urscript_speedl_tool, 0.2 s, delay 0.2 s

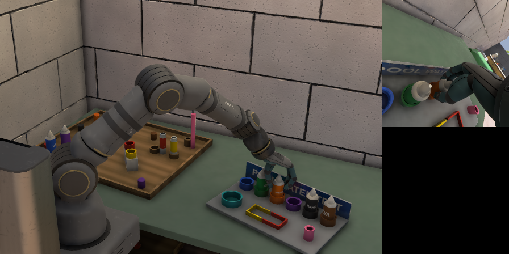R 257 768 1231, 0 100 -2, 100 0 4, 27, tips 14 19 104, 20 59 105, 6 59 105. Base. Camera 1692, 1 44 90, 100 -2 0

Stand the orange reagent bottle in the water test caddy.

speedl(in_tool([0.020, -0.042, -0.121, 0.00, 0.00, -0.10]), a=5)
rq_move(131)
set_thumb([-0.001, -0.027, 0.000])
set_index([0.000, 0.027, 0.000])
set_middle([0.000, 0.030, 0.000])
set_base([0.000, 0.000, 0.00])
